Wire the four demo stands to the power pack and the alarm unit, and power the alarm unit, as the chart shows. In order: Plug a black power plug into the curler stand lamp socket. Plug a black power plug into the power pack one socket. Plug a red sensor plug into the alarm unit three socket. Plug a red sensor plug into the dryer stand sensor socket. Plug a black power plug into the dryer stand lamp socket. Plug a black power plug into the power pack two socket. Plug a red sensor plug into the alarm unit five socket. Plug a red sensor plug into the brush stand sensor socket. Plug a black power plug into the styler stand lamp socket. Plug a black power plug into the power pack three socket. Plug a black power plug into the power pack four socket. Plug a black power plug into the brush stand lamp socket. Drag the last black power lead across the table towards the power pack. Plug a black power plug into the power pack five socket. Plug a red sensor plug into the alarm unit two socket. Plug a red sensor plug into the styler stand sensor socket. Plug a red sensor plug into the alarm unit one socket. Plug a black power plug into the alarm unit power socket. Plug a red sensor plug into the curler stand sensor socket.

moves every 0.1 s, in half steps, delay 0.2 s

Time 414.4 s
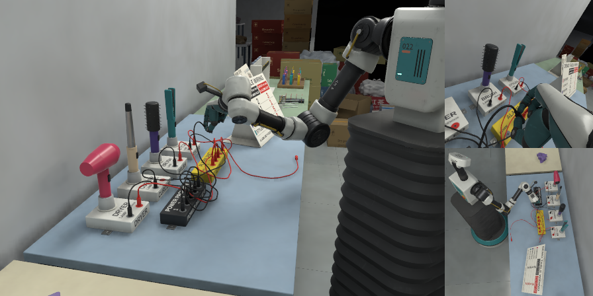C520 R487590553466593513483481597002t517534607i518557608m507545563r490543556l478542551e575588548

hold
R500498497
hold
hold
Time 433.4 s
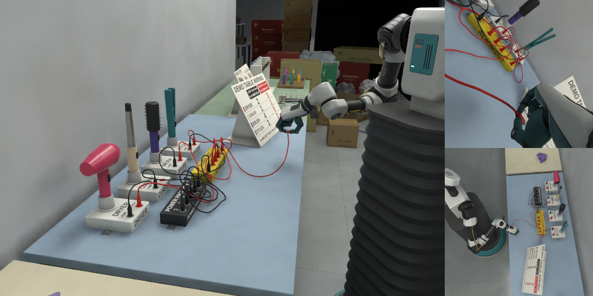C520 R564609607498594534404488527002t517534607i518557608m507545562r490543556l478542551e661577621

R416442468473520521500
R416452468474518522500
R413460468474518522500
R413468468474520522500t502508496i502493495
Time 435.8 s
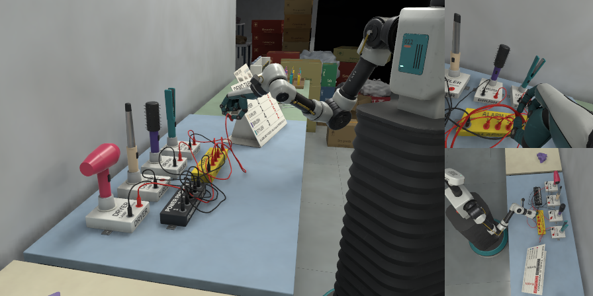C520 R504590579469595492419478554002t518534607i520557608m507545562r490543556l478542551e607589598

hold
hold
hold
hold
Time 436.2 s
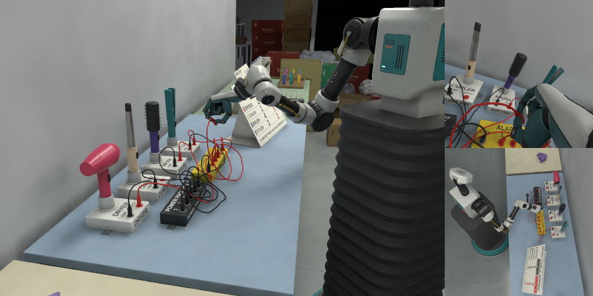C520 R495590571470595490415478548002t518534607i520557608m507545562r490543556l478542551e594589595

hold
hold
hold
hold
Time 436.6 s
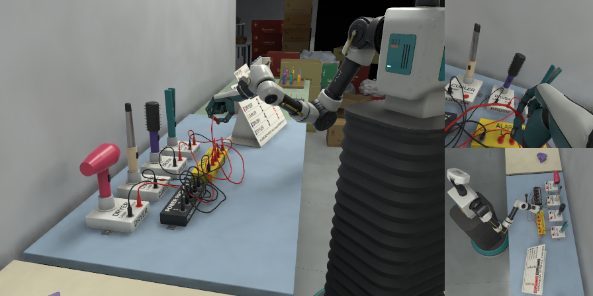C520 R495590571470595490415478549002t518534607i520557608m507545562r490543556l478542551e594589596

hold
hold
hold
hold
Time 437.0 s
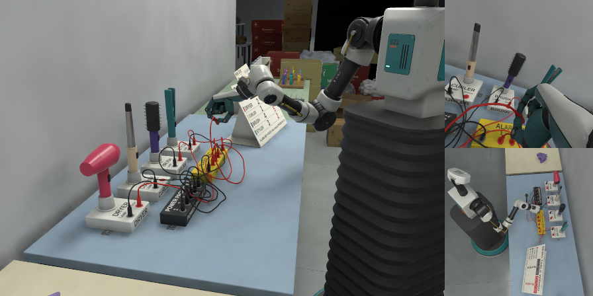C520 R496589571470595490415478549002t518534607i520557608m507545562r490543556l478542551e594589595

hold
hold
hold
hold
hold
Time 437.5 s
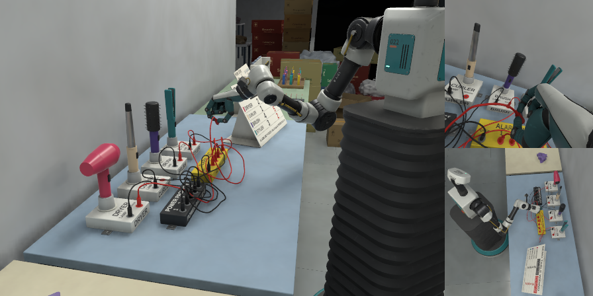C520 R496589571470595490415478549002t518534607i520557608m507545562r490543556l478542551e594589596

R474488482498502501500
R446476465495504504500
R428462454488506507500
R423458451482510509500
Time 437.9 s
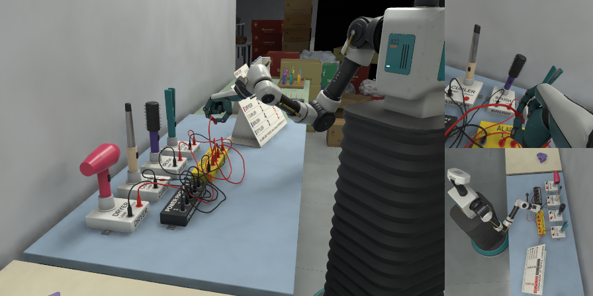C520 R492588569469594489416478549002t518534607i520557608m507545562r490543556l478542551e593589593

R421466449478514511500t502507497
R420478448475516514500t502509496i501491494
R420502448472516516500t502510495i501490493
R424524450473518518500t502512494i502489493
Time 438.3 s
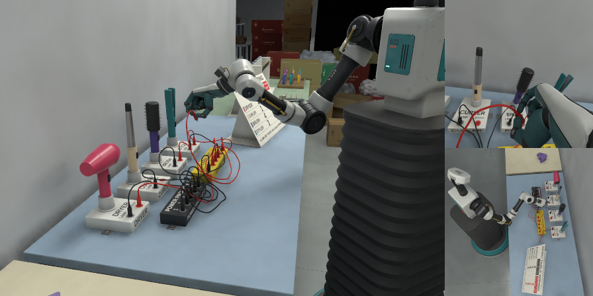C520 R473581557461589478423481560002t518534607i520557608m507545562r490543556l478542551e577585573

R432548454472518516500t502513493i502488492
R440564458472518516500t501515492i500486491
R453576468472518516500t502513493
R463580475475516517500
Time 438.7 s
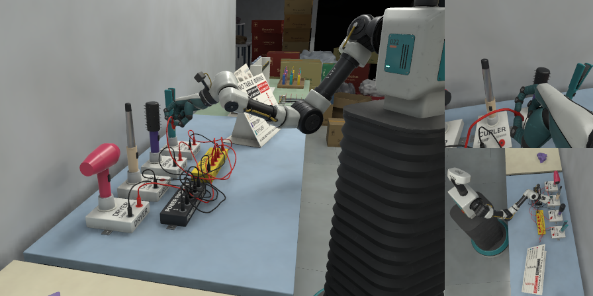C520 R457590547448579467433486573001t518535606i521557608m507545562r490543556l478542551e573582564

R474580482478514514500t503514492
R483576488480512513500
R491570492483510510500
R495566494484510509500
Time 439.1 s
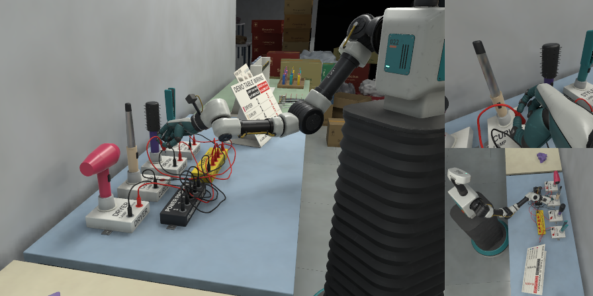C520 R450604543439569462441492580001t519534607i520557608m507545562r490543556l478542551e573582560

R498558497486508508500t502513493i502488492
R500554497489506506500t501508496i500492495r499501499
R502544499t500506497i501494497
R504530499i501494497
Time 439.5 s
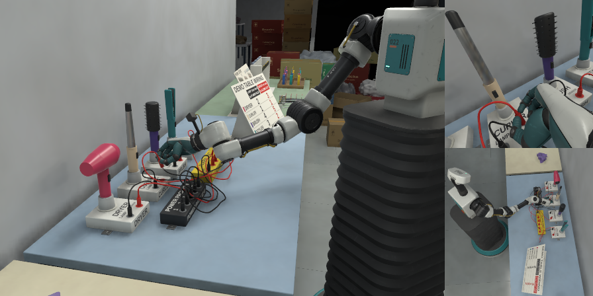C520 R448618542432561459446497584001t520534607i518556608m507545562r490543556l478542551e572581559

R503514500498500501500
R503504500
hold
hold
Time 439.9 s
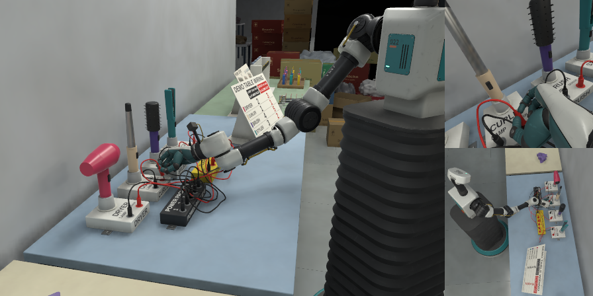C520 R448624542431559458447498585002t519534607i519556608m507545562r489543556l478542551e570579559

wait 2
R504494499
R503492500
hold
R503494500
hold
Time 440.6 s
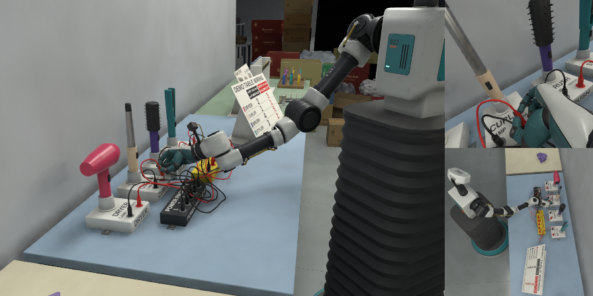C520 R448624542431559458447498585002t519534607i519556608m507545562r489543556l478542551e570579559

hold
Rt499507496
R499500498
R496504498i501493496
R499506498
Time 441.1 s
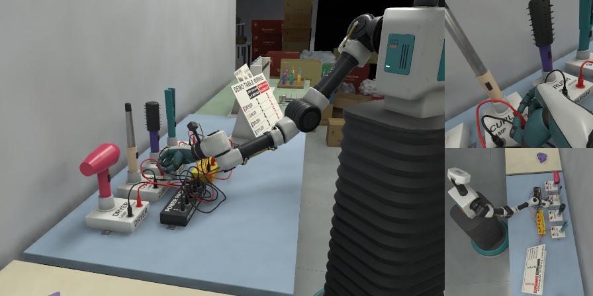C520 R448624542431559458447498585002t519534607i519556608m507545562r489543556l478542551e570579559

R502508499
R502508499
R504510499t500509496i502492495
R506506501t500511495i502490494
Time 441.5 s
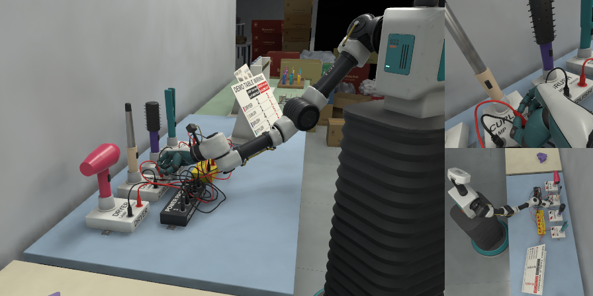C520 R447625542431559458447498585002t519534607i519556608m507545562r489543556l478542551e568578559

R507504502t499512494i502489493
R507504502t499513493i502487492
Rt500515491i503486491
Rt500516491i502486490
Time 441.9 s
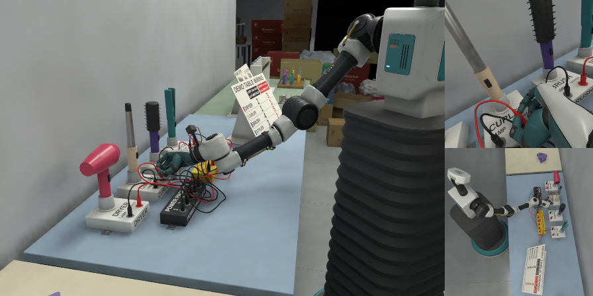C520 R447626542431559458447498585001t520534607i519556608m507545562r489543556l478542551e567577559

R506500501
Rt500513493i502487492
Rt499509496i502491495
R504496499t499509495i502490494
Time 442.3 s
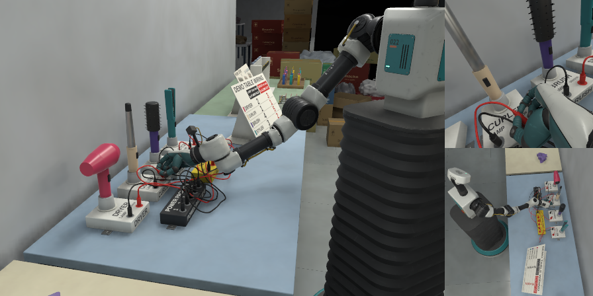C520 R448627542431559458447498585000t519535606i519556608m507545562r489543556l478542551e568577559

Rt499511494i501489493
Rt500513493i502487492
Rt499508496i499491494
Rt500506497i497493495
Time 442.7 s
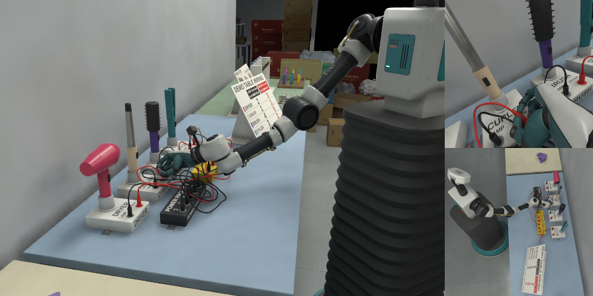C520 R448627542431559458447499585000t518535606i523556608m507545562r489543556l478542551e568578559

hold
hold
hold
R502492499
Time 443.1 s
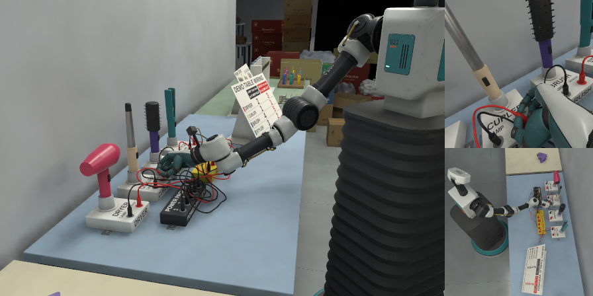C520 R448627542431559458447499585001t517535606i519556608m507545562r489543556l478542551e568578559

R502488499
R503486498
R502488496
R490492487
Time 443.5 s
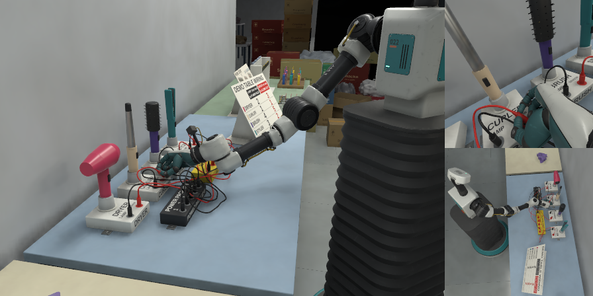C520 R448626542431559458447499585001t517535606i519556608m507545562r489543556l478542551e568578559

R477492477
R483494480
hold
hold
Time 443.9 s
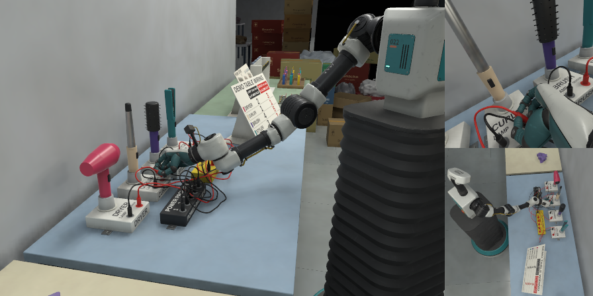C520 R445625539431559458447498585001t517535606i519556608m507545562r489543556l478542551e564574557

R503494500
hold
hold
hold
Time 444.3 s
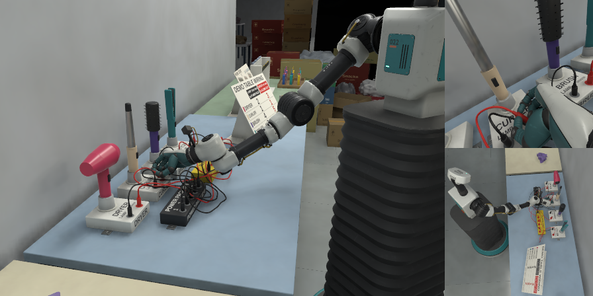C520 R444626539431559458447498585001t517535606i519556608m507545562r489543556l478542551e563572556

R504500499t501505498
R506502501i501493496
R506502501t501504499
R506502501i501494496
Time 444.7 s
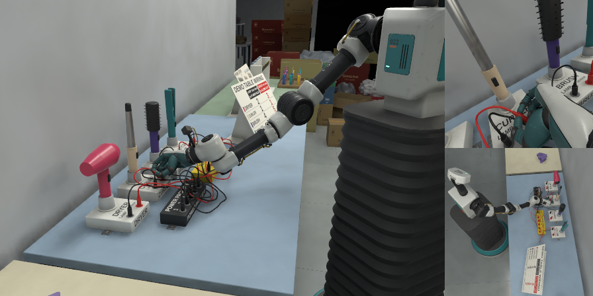C520 R444626538431559458447498585001t518535606i519556608m507545562r489543556l478542551e563572556

R506500501
R507498502i501495496
R509496506
R512492506
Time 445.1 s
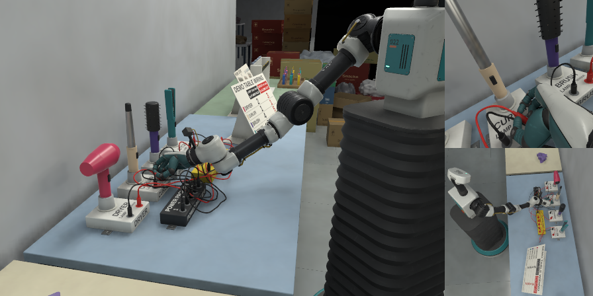C520 R445627539431559458447498585001t518534607i519556608m507545562r489543556l478542551e563573556

R513492508
R515492506
R513492508
R512494506
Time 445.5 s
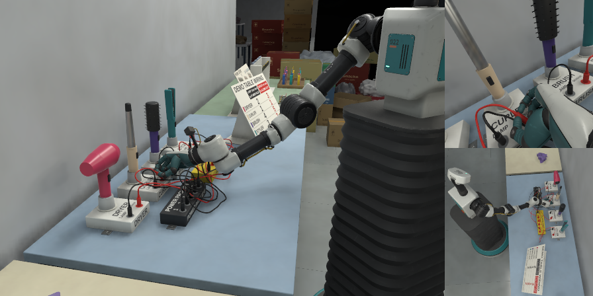C520 R447627541431559458447499585001t518534607i519556607m507545562r489543556l478542551e566576558

R511494504
R511496504
hold
hold
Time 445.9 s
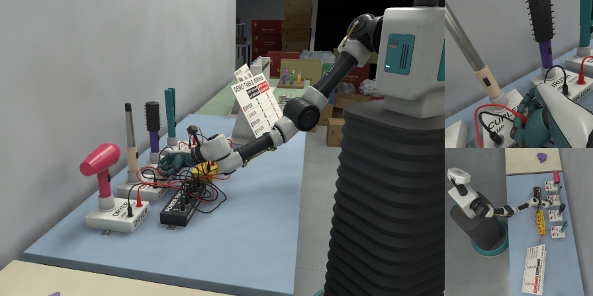C520 R449627542431559458447498585001t518534607i519556607m507545562r489543556l478542551e569579559

hold
R502492499
R498490497
R484488489
R474488485
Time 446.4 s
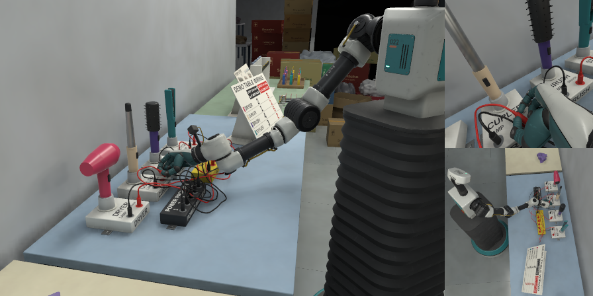C520 R448626542431559458447499585001t518534607i519556607m507545562r489543556l478542551e569579559

R476490485
R490496493
R502498499
R506500501
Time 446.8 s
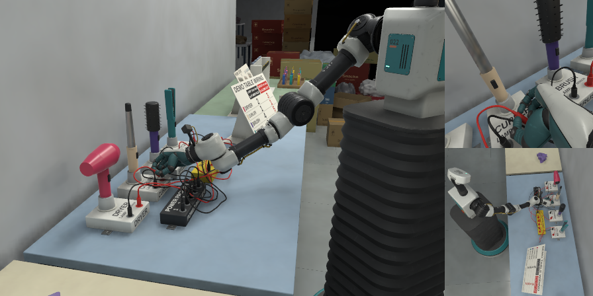C520 R444625539431559458447498585001t518534607i519556607m507545562r489543556l478542551e563573556

hold
hold
hold
hold
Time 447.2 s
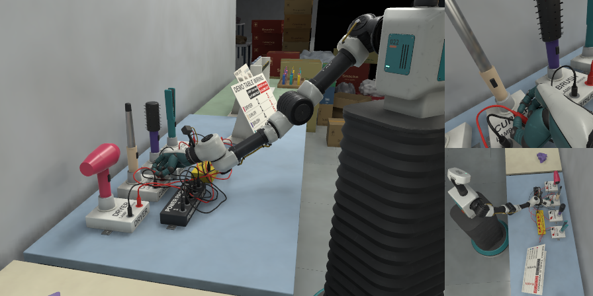C520 R444626539431559458447498585001t518534607i519556607m507545562r489543556l478542551e563572556

R507498502
R508500504t499505498
R508502504
R506500501
R506500501
R506500501
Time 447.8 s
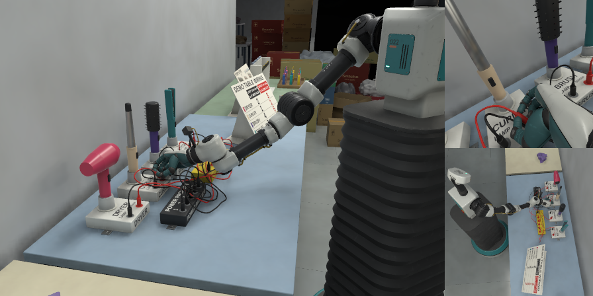C520 R445627540431559458447498585001t517534607i519556607m507545562r489543556l478542551e563573557

hold
Rt500506497i501493496
Rt500508496i502492495
Rt500509496i502491495
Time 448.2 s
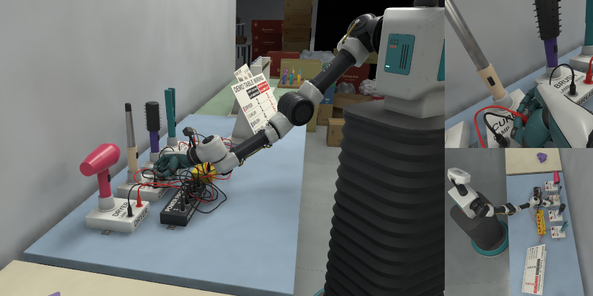C520 R445627540431559458447498585001t518534607i519556607m507545562r489543556l478542551e563573557

Rt499505498i501494497
hold
R504486499502502499500t500503499i501495497
R506468498503504498500i501495497
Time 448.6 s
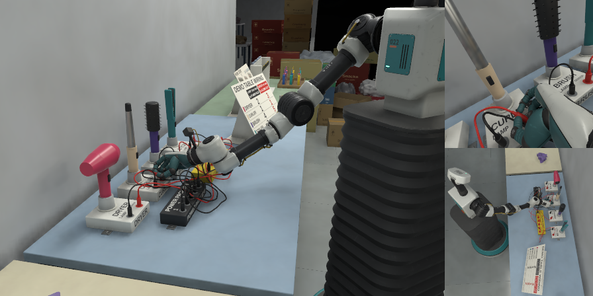C520 R445628540431559458447498585001t518535606i519556608m507545562r489543556l478542551e563573557

R511454494505506494500m500500501r500500501
R520452490508508487500
R528458484508512484500t500503499
R534470482510512483500t500504499
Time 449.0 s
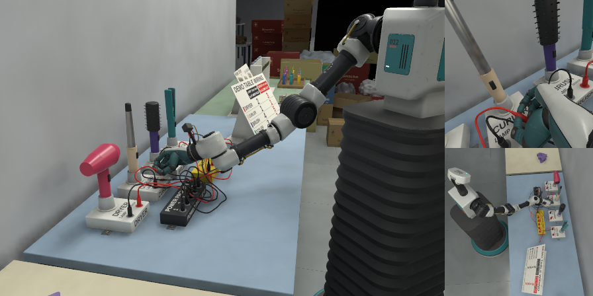C520 R446622540432563462450498586001t517534606i519556608m507545563r490543556l478542551e567576555

R537484482510512483500t500505498i501494496
R538496481510512483500r500500499
R535508481508512484500t500506498i501493496
R528518484506510488500t501507497
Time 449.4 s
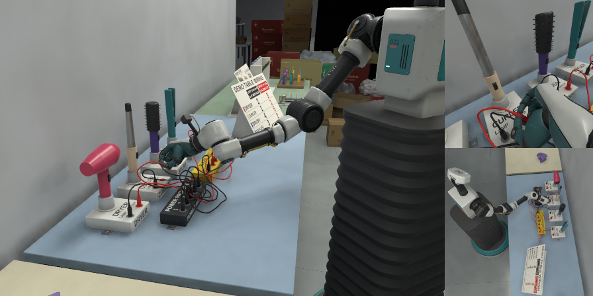C520 R453618537438573472457499590001t517534607i519556608m507545563r490543557l478542551e571578550

R522528489504506492500t500504499i501495497m500500499
R514530495t500502499i501496497m499500500
R508524497m500500501r500499501l501500501
Rm500500502r500499502l501499502
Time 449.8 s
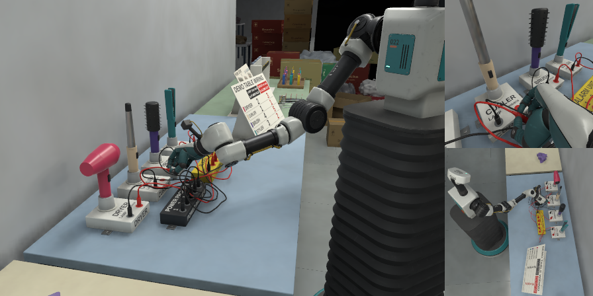C520 R458623534443579478462498593001t517535607i519556608m507545563r490543556l478542551e571577546

R504500499i501497498m500500502
R504496499
hold
hold
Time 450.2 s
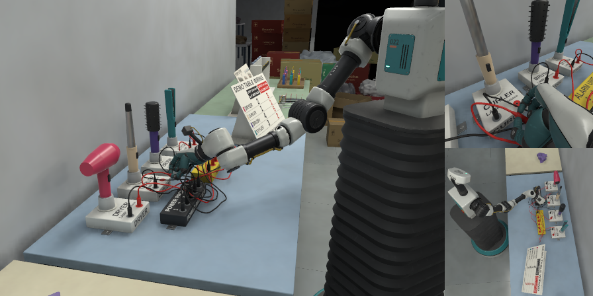C520 R459626534443579478462498592002t517534607i519556607m506545565r490542558l479541553e571577546

hold
R502510499t500504499i500496498m500500501r500500501
R502522499t501505498i501494497m500500499r500500499
R503524500t501506498l500501499
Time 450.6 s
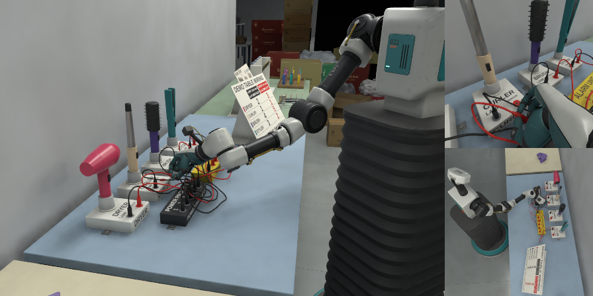C520 R459626534443579478462498592002t517534607i519556607m506545565r490542558l479541553e571577546

R503514500i501493496m500500498r500501498
R508504501500500500500t501507497i501494497l500501499
R514496505
R516490505
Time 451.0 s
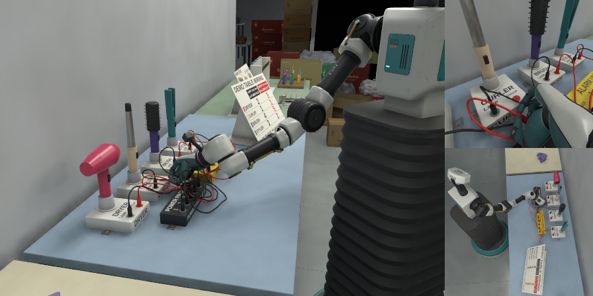C520 R459631534443579478462498592001t518534607i519556608m506545564r490543557l478542552e570576546

R515486504
R514484502
R515486504
R516486505
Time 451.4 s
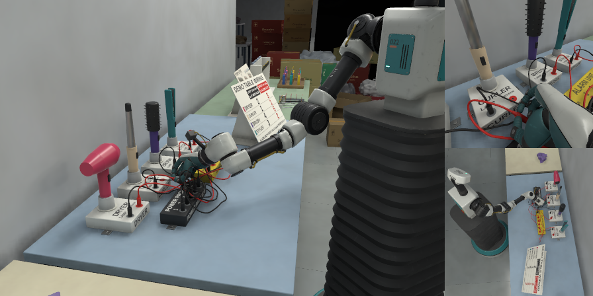C520 R462629535443579478462498592001t518535606i520557608m506545563r490543557l478542552e574579548

R518488504
R515490504
R511494502
hold
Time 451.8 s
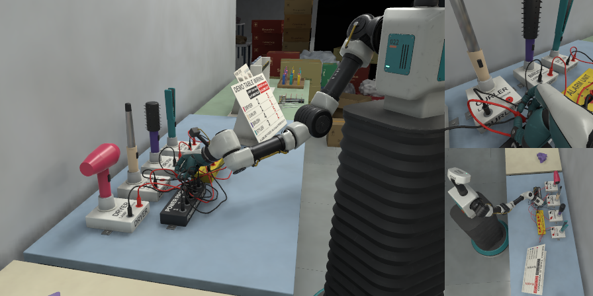C520 R465628536443579478462498592001t517535607i520557609m506545563r490543557l478542552e577582549

R502494499
R499480498
R494464499
R490452500
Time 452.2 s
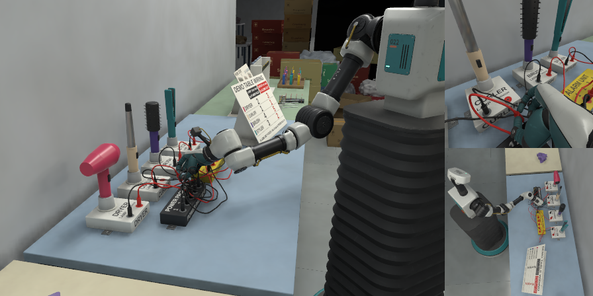C520 R465626536443579478462498593001t518535607i520557609m506545563r490543557l478542552e578582549

R482448503500498503500
R476450508496496508500
R471458512495492514500
R468470517493488518500
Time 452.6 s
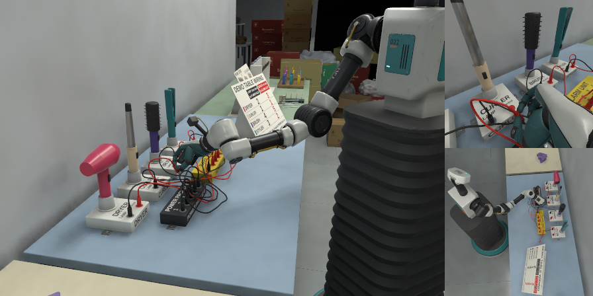C520 R462618537442578477461498592001t518535607i520557609m506545563r490543557l478542552e576581549

R465484519490486520500
R467500520489486521500i500492495m500501499r500500499l500500499
R472516516490486520500t501508496i501491495
R481530512492488516500t501510495i502490494
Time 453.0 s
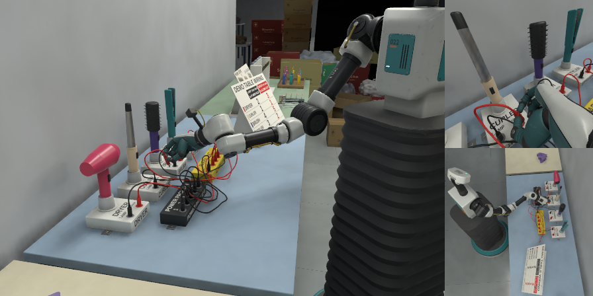C520 R453614540434567466453499588002t518535607i519557609m506545563r490543557l478542551e574581556

R489534508492492513500t501512494i502489493
R495532504t501513493i501488492
R500528503t501512494i501489493
R500514500500498500500t500508496i501492496
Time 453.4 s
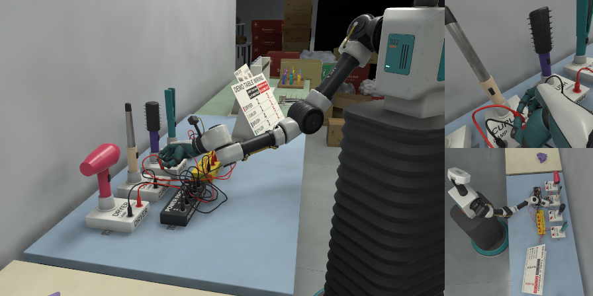C520 R449620542431560459448498585002t518534607i518557609m506546563r490543556l478542551e572581559

R503504500t500506496i499493496
Rt501507496
hold
hold
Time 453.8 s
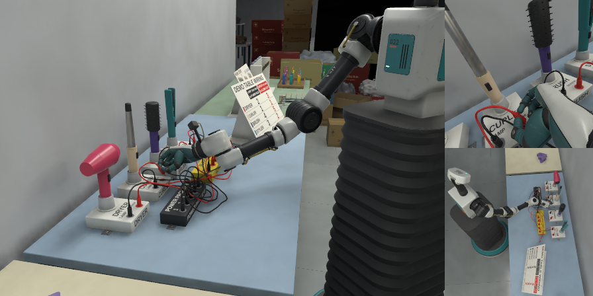C520 R449623542431560458447498585002t517534607i518557609m506546562r490543556l478542551e571580560

R504484499t501506497i501494497
R510472500
R517458500505498496500i501495497
R527450502508496494500t501505497
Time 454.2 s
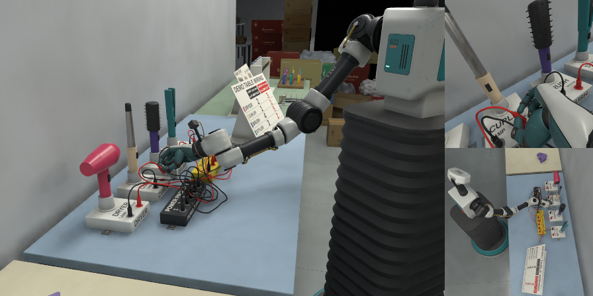C520 R449621542431559458447498585002t517534607i518557609m506546562r490543556l478542551e571581560

R535440506512494493500m500499501l501500501
R547438512516494491500t501506497i501494497
R558434516519492485500t501507496i502493496
R568434524522490483500t501508496
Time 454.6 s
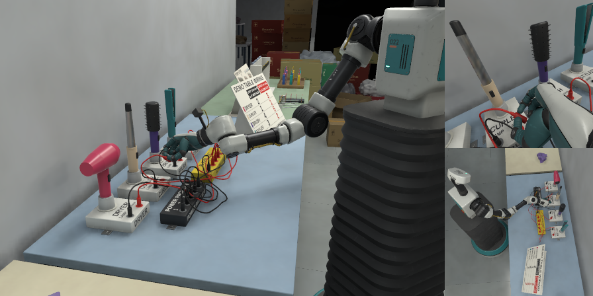C520 R457610544436566461444495582002t517534607i518557609m506545563r490543556l478542551e579586562

R577434532525488481500i502492495m500501499
R585440539528488481500t501509495
R587448542530486480500
R588456546529486478500
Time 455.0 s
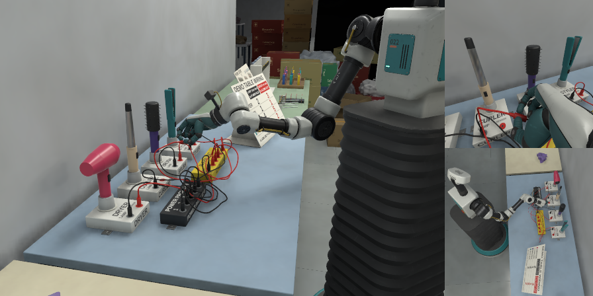C520 R470599549447578467437490577002t517534607i520556608m506545563r490543556l478542551e585589566

R587464549529486478500
R586472550530486477500
R587480552530486477500
R584488554530488477500
